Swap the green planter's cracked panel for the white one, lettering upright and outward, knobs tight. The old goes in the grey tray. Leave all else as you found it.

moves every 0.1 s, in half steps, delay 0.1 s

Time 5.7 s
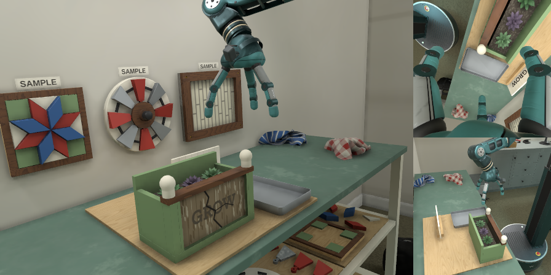C512 R520520422500600500440500580148t500416653i573542653m427542653e567443410

hold
R500494500
R500480500e500480500
R500464500e500466500
R500458500e500460500
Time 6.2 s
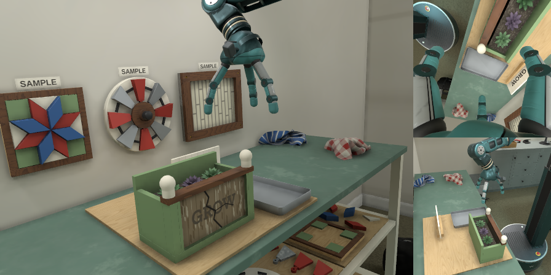C512 R520517422500600500440500580148t500416653i573542653m427542653e567441410

R502464500e500464500
R502476500e500478500
R500492500e500492500
Re500502500
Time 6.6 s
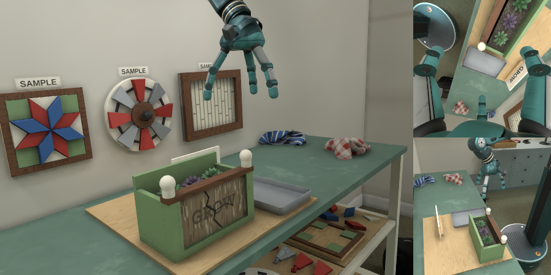C512 R520511422500600500440500580148t500416653i573542653m427542653e567433410

hold
hold
hold
B499500504
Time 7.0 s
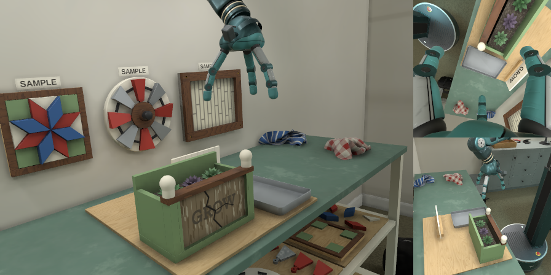C512 R520511422500600500440500580148t500416653i573542653m427542653e567433410

B498500518
R500500498 B495500536
B494500548
R499500492 B494500548
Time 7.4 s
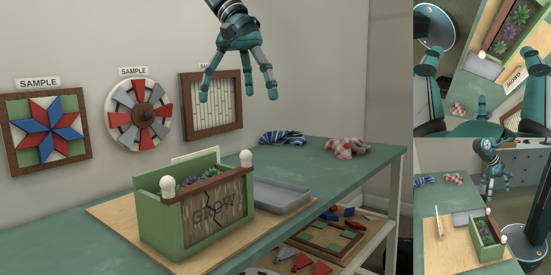C512 R517511412500600500434500575148t500416653i573542653m427542653e565433405

B495500537
R500498502 B497500518
R502498510
hold
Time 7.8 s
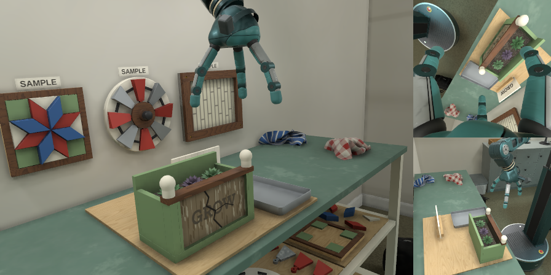C512 R514511396500600501427500569148t500416653i573542653m427542653e562433392

R500502506
hold
hold
hold
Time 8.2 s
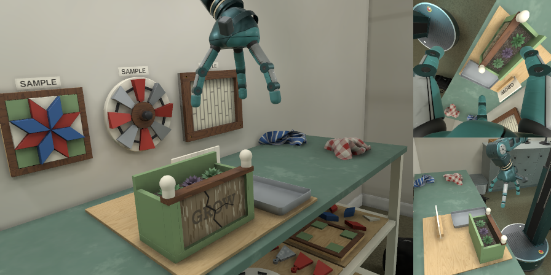C512 R514511398500600500428500569148t500416653i573542653m427542653e562433393

hold
hold
hold
R484516508506540504500t500502500i498499500m502499500
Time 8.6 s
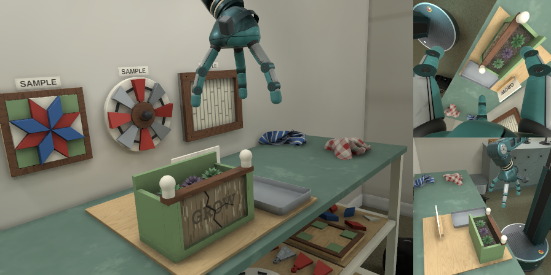C512 R514511398500600500428500569148t500416653i573542653m427542653e562433393

R478522506510554504500t500508500i493496500m507496500
R488510502t500512500i490494500m510494500
R496500500500506500500t500511500i490494500m510494500
R500500502t500508500i491495500m509495500
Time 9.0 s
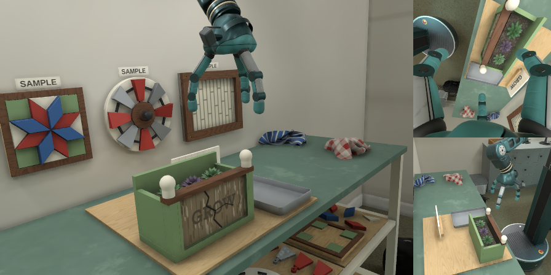C512 R511514398499600505446496584132t500426653i564537653m436537653e562433394

Rt500505500i491495500m509495500
Rt500505500i491495500m509495500
Rt500506500i491495500m509495500
Rt500507500i491495500m509495500
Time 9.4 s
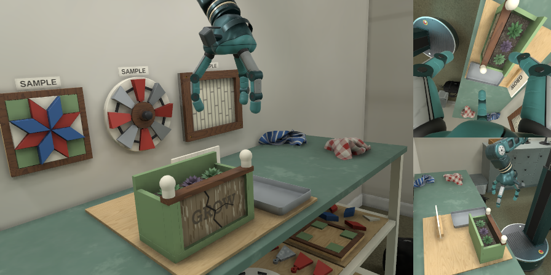C512 R511514399499600504447496584111t500433653i554531653m446531653e562435394

Rt500508500i490494500m510494500
Rt500508500i490494500m510494500
Rt500508500i490494500m510494500
Rt500508500i490494500m510494500
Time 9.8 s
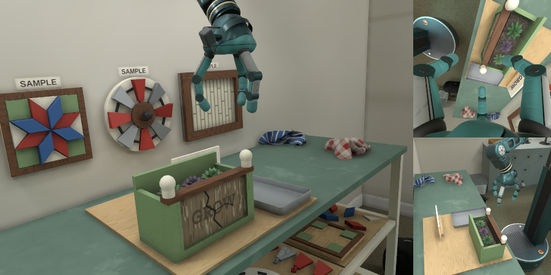C512 R511514399499600504447496584087t500443653i543525653m457525653e562434394

Rt500508500i489494500m511494500
Rt500509500i490495500m510494500
Rt500512500i495497500m505497500
Rt500512500i497498500m503498500
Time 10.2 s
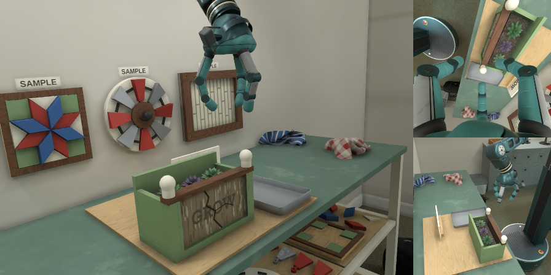C512 R511514399499600504447496584062t500453653i531518653m469518653e562434394

Rt500505499i498499499m502499499
Rt500508498i487493496m512493496
Rt500503500i499500500m501500500
R500500502502502500500t500504499i496498499m504498499
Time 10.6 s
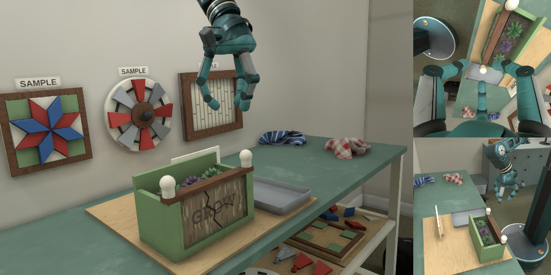C512 R511514399499600504447496584045t500464652i524514651m476514651e562434394

R500504508504506500500t500502501i506503502m495503502
R500508516508512498500i504502501
R502512524514522496500
R500514532518530496500m498501500
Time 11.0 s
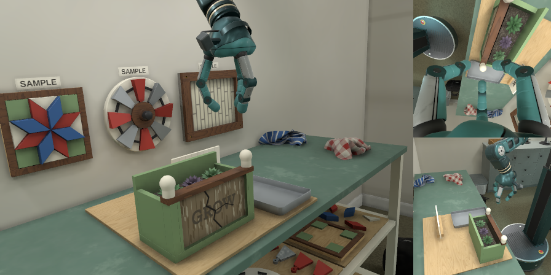C512 R511515401501600509452493588048t500467652i528516652m473516653e563435394

R502516538520536496500
R506518542524542494500e508536502
R508518544526550494500e512544502
R512520544526556496500e512546502
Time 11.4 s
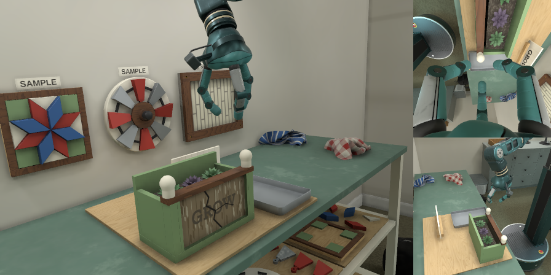C512 R512519410510597524479479595049t500467653i529517653m471517652e564440395

R512518542526562498500e514542504
R516518536524568500500
R518518532522570500500
R518518524520572502500
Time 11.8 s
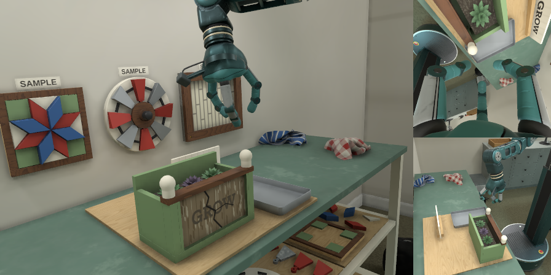C512 R516523419525591533525461589049t500467653i529517653m471517652e567450395

R516518516518574506500
R516520508514574508500
R512518504510574512500
R508516500506570514500
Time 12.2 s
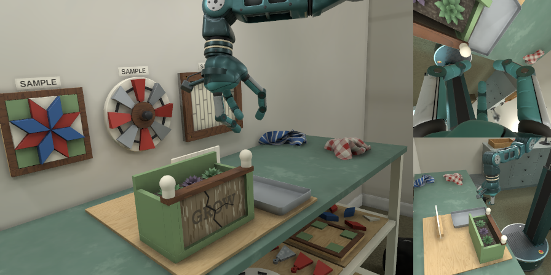C512 R520526422538589525568455557049t500467653i529517653m471517652e571459396

R504516496504564514500
R500514494502560514500
R498512492500554514500
R496510492498546514500
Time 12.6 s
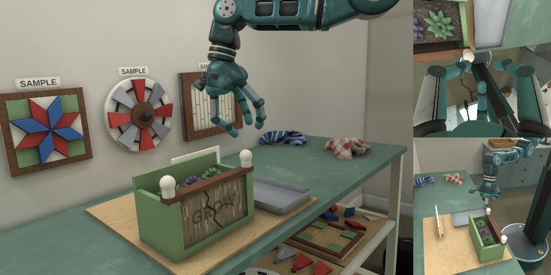C512 R520530421537593509591462517049t500467653i529517653m471517652e577468395

R494508494498538512500
R494506496498530510500
R496504496498522508500
R498502498498514506500
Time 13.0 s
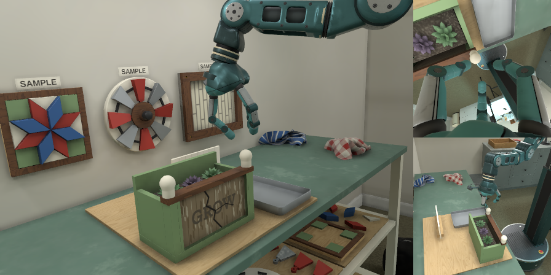C512 R519532419529596497595471490049t500467653i529517653m471517652e581474395

R500500500500506502500
hold
R500500500500500500500
hold
R500500500t500501500i499500500
R500512500500502500500t500505500i495497500m504498500
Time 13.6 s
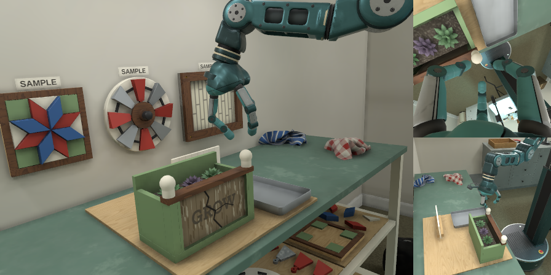C512 R519532419527596496595473488049t500467653i529517653m471517652e581474395

R500530498500506500500t500505500
R500542498500508500500t500505500m504498500
R500548500500508500500t500505500i495497500m504498500
R500546500500506500500t500505500i495497500m504498500
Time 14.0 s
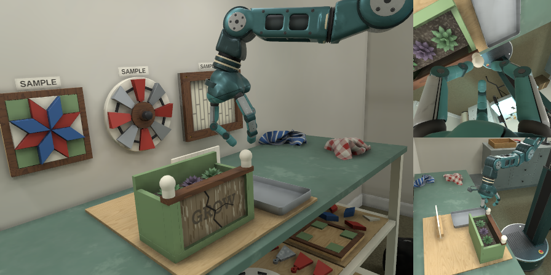C512 R519537419527596495595472484040t500472653i524514653m475515652e581474395

R500542500t500505500m504498500
R500530500t500505500i495497500m504498500
Rt500505500i495497500m504498500
Rt500500499i495497500m504498500
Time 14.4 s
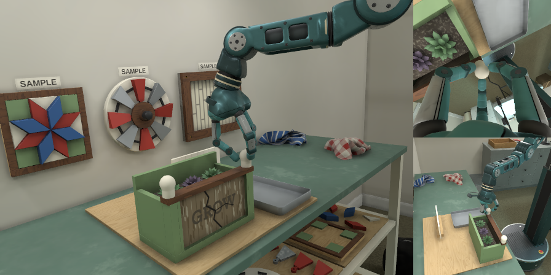C512 R519546419528596494594472482029t500478653i519511653m479512652e580472395

R502500500t500499500i500500499m504498500
R502500500500494500500i500500499m504497500
R500500500500486500500t500507498i492495496m506496497
R500502498500456500500t500513495i484491493m513493493
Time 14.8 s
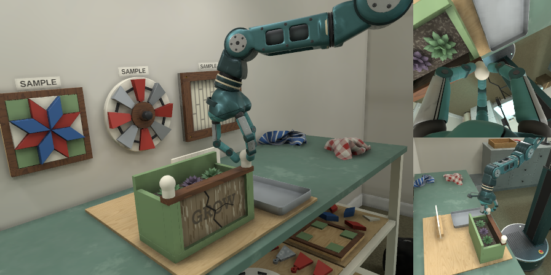C512 R519546419527596495595472483026t500477653i518510653m482511653e580473395

R500500498500418500500t500516493i481489490m517490490
R502500496500396500500
R502500496500390500500t500517492i480488488m518490489
R502500498500390500500t500518491i478487487m520488488
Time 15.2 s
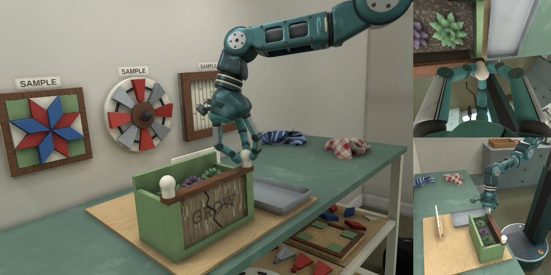C512 R519546419526596510590472533022t500480652i516509652m483510652e580472395

R504500498498390500500t500520490i475486485m522487486
R504500500498390500500
R504500500498388500500
R504500500500388500500
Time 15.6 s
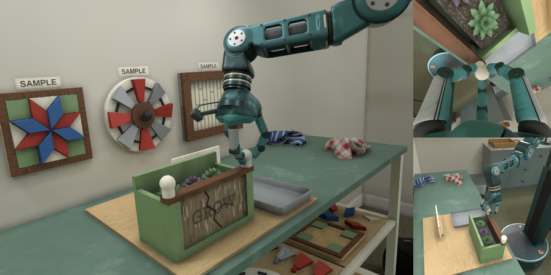C512 R519546418510596526536472589022t500480652i516509652m483510652e579472396

R504500502500390500500
R504500502500390500500
R504500504500390498500
R502500504500390498500
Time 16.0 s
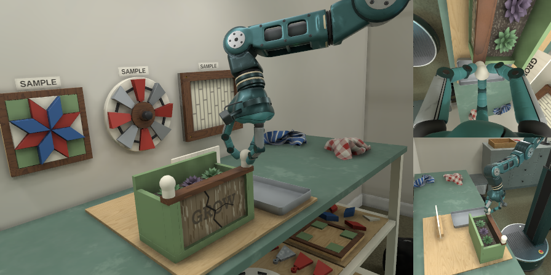C512 R519546418485596524449472581022t500480652i516509652m483510652e579471396

R502500506500390498500
R502500506500390500500
R500500506502388500500
R498500506502390500500
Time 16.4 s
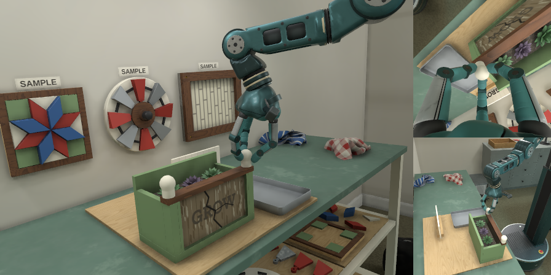C512 R520546418473596507408472527022t500480652i516509652m483510652e578470396

R498500506502390500500
R496500504500390500500
R496500504502390500500
R496500504502390500500
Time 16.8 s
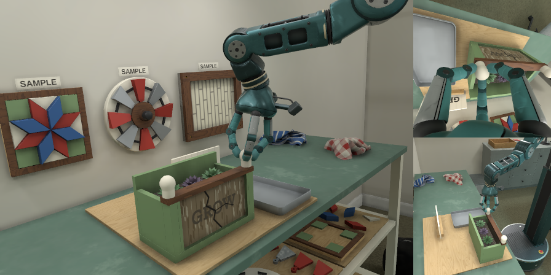C512 R520546419476596485418472450022t500480652i516509652m483510652e578470396

R496500502502388500500
R494500502500388500500
R494500502500390500500
R496500500500390502500
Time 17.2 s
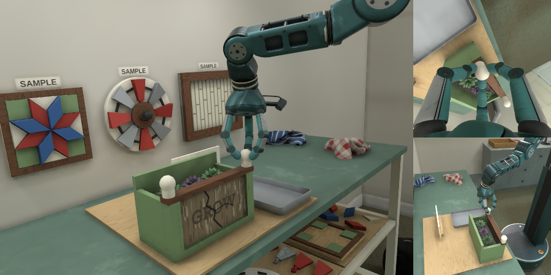C512 R519546419496596472483472406022t500480652i516509652m483510652e579471395

R496500498500390502500
R496500498500390502500
R496500498500390502500
R498500498502418502500
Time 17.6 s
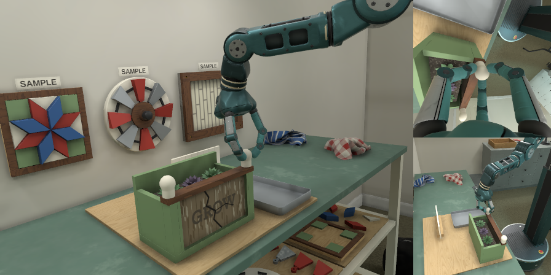C512 R519546419517596478558472424022t500480652i516509652m483510652e580472395

R498500500502464502500
Rt500517492i479488487m518490490
R500500502498500500500t500514494i482490490m514492493
Rt500516492i479488488m516490491
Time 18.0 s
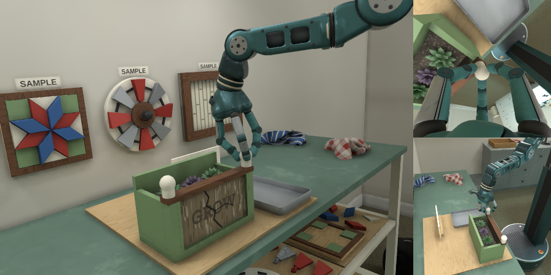C512 R519546419523596486582473450022t500480652i516509652m483510652e580473395

Rt500514493i482490490m514492492
Rt500507497i491495496m507496497
R500500500500504500500t500499500i500500501m501500500
R500500500500508500500i501500500m499500500
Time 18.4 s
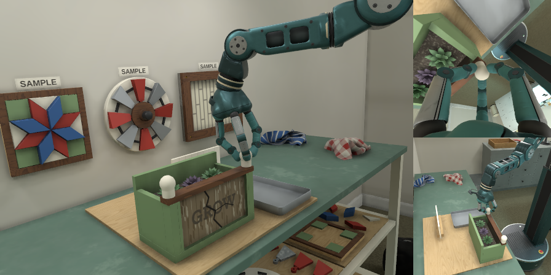C512 R519546419524596486582472450023t500480652i516509652m483510652e580473395

R500502500500514500500t500499500i501501500m499501500
R502502500500544500500t500498499i501501499m499501499
R504502500500586500500t500497499i502501499m498501499
R504500502500610500500t500497500
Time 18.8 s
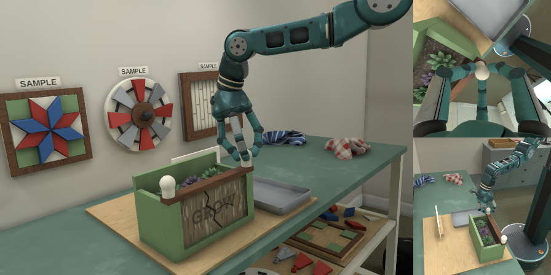C512 R519546419521596482572472437027t500478652i519511653m481511652e580473395

R504500502500618500500t500499500i502501500m499501500
R502500500500620500500i502501500
R502500500500620500500
R504498498500618498500m499501500
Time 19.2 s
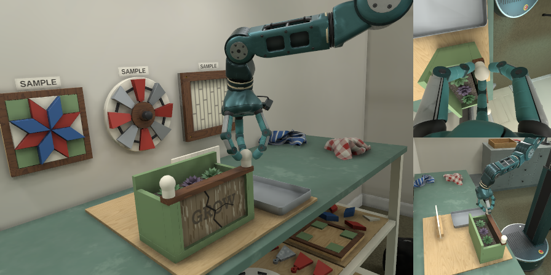C512 R519546419499596472499472404031t500475652i520512652m480512652e580473395

R504498498500618498500m499501500
R502500498500618500500m499501501
R502500496500618500500
R502500496500620500500
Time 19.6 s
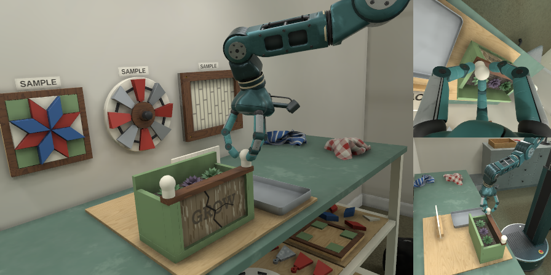C512 R519546419478596483425472441033t500475652i521512652m479512652e579471395

R500498498500620500500
R500500498500618500500
R498500498498618500500
R498500498498618500500
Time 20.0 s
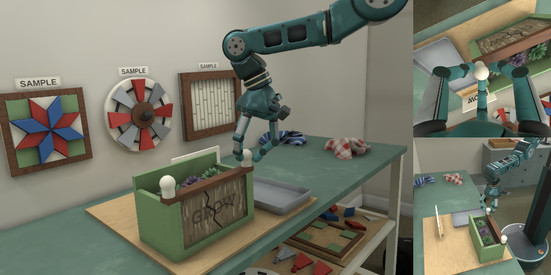C512 R519546418473596507407472522033t500475652i521512652m478513653e579471395

R498498500500620500500
R498500498500620500500
R498500498498618500500
R498500500498618500500
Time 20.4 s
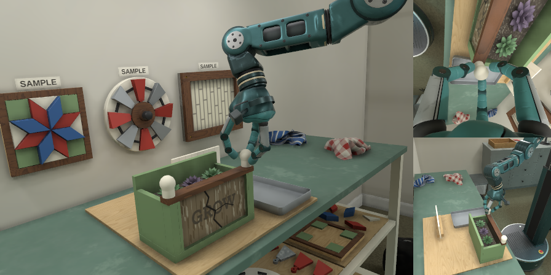C512 R519546418488596526459472587033t500475652i521512652m478513653e579471396

R498500502500620500500
R498500502500620500500
R496500502500618500500
R498500504500618502500
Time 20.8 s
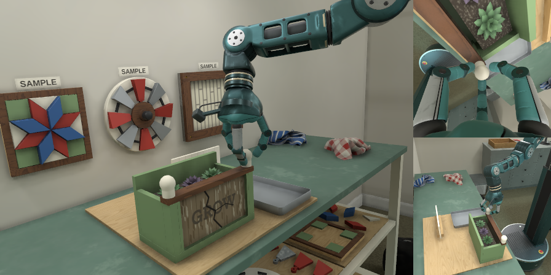C512 R519546418513596525543472586033t500475652i521512652m478513653e579471396

R498500504500618502500
R498500502500588500500
R498500500500538500500
hold
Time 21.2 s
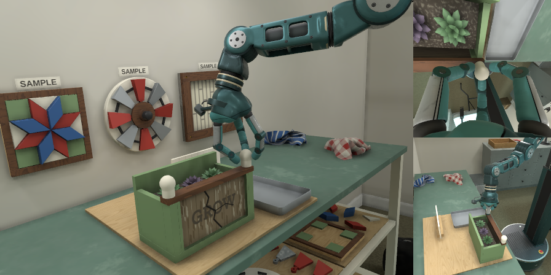C512 R519546419527596508592472529033t500475652i521512652m478513653e580472395

hold
Rt500499501m501499500
R502500500500490500500t500504501i496498501m505497500
R502500498500474500500i496498500
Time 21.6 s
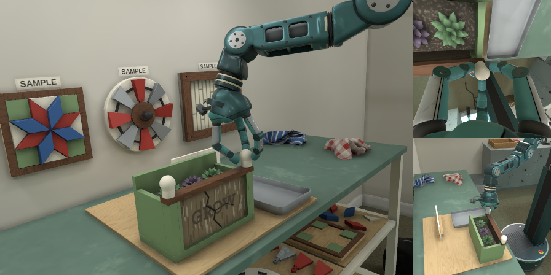C512 R519546419527596507593472526033t500475652i521512652m478513653e580472395

R504500498500438500500t500506500i496498500m505497500
R504500498500402500500i495497500
R504500498500384500500t500503499i499499499m502499499
R504500498500380500500t500506497i495497497m506496497
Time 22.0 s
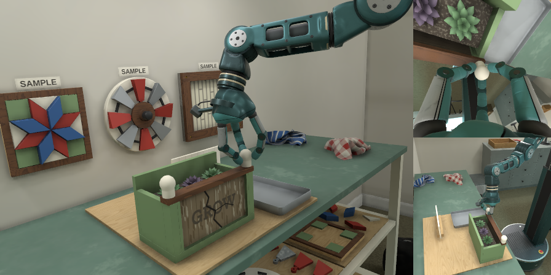C512 R519546418521596518572472563025t500478654i518510653m482510653e580473395

R504500498500382500500t500509496i491495495m510494495
R504500500500382500500t500511495i488493494m512493493
R504498502500382498500i489494495m512493494
R504498502500382498500t500510496
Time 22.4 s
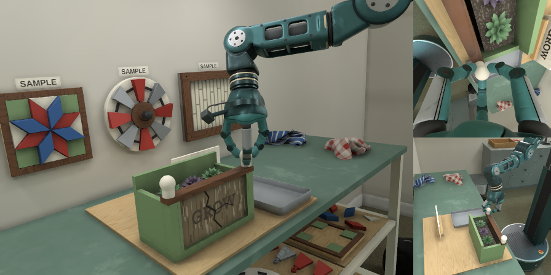C512 R519546418495596528485472595023t500479653i517510652m483510652e579471396

R504498504500382500500
R502498504500380500500
R502498504500380500500
R500498504500382498500
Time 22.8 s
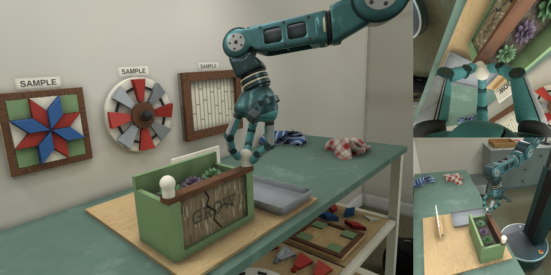C512 R519546418477596516422472556023t500479653i517510652m483510652e579471396

R500498506500382498500
R498498504500380500500
R498498504502382500500
R498498504502382500500
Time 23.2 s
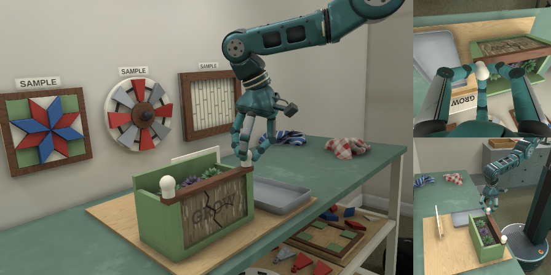C512 R519546419473596492407472474023t500479653i517510652m483510652e578470396

R496498504500382500500
R496500502500380500500
R496498502500382502500
R496498500500382502500
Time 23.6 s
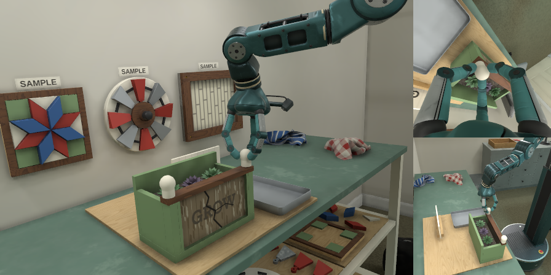C512 R519546419490596474462472412023t500479653i517510652m483510652e579471395

R496500500502382502500
R496498498502380502500
R496498498500380500500
R496500498500390500500
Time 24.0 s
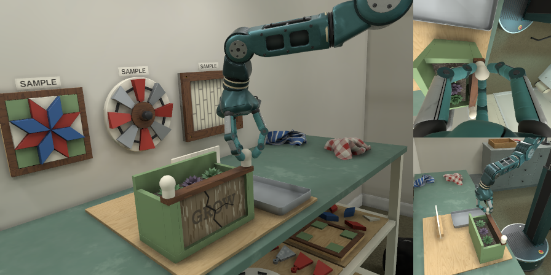C512 R519546419513596476545472415023t500479653i517510652m483510652e580473395

R498500498500432502500
R500498500500476502500
hold
R498500502500500500500
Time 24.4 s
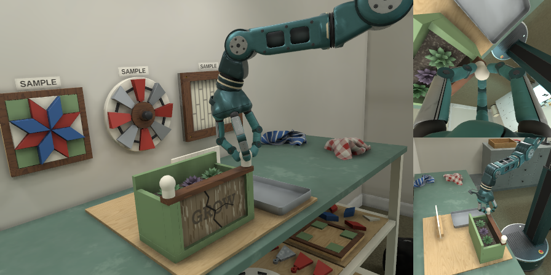C512 R519546419523596486582473450023t500479653i517510652m483510652e580473395

hold
hold
R500500500500510500500t500507497i492495496m508495496
R500500500500526500500t500502499i497498499m503498499
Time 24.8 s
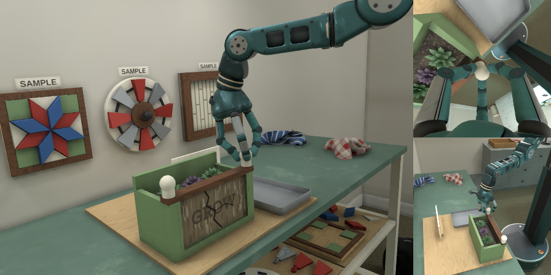C512 R519546419523596486582473450023t500480653i517510652m483510652e580473395

R502500502500564500500t500499500i501500500m499500500
R504500502500600500500t500499500i501501500m499501500
R504500502500616500500t500498500i502501500m498501500
R504500500500620498500t500498500i502501500m498501500
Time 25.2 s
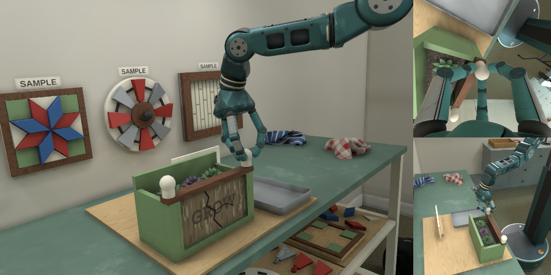C512 R519546419515596477553472420026t500478653i519511653m482511653e580473395

R504500500500620498500t500498500i502501500m498501500
R504500500500618500500
R504500498500618500500m499501500
R504500498500618498500
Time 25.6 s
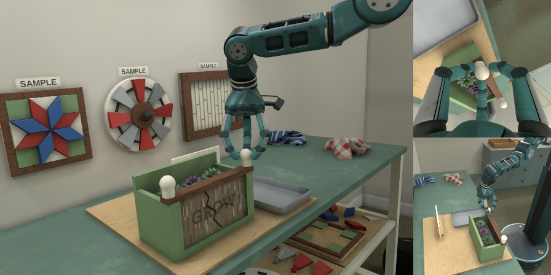C512 R519546419491596473470472409031t500476653i521512653m480512653e580472395

R504500496500618498500
R502498496500620500500
R500500496500620500500
R500500498500618500500
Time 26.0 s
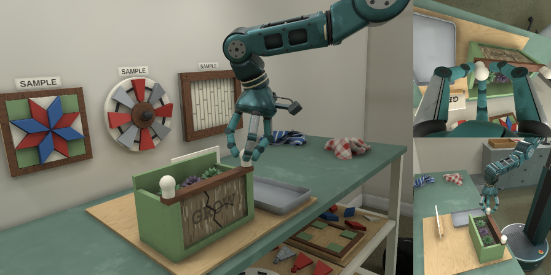C512 R519546418474596491410472467032t500475653i521512653m479512653e579471395

R500498498500618500500
R500500498498618500500
R498500498498618500500
R498500500500620500500
